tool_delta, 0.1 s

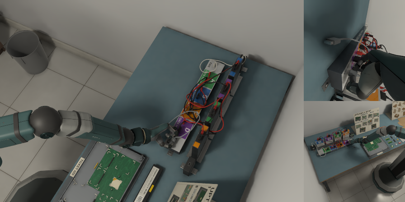R 1 1383 496, 73 56 -39, 50 -5 87, 3, tips 18 34 106, 20 59 108, 7 45 63. Base. Camera 1431, -7 89 45, 100 7 0

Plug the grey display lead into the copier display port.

R505498502500500500497t504515493i502484491m500500500 B500500500
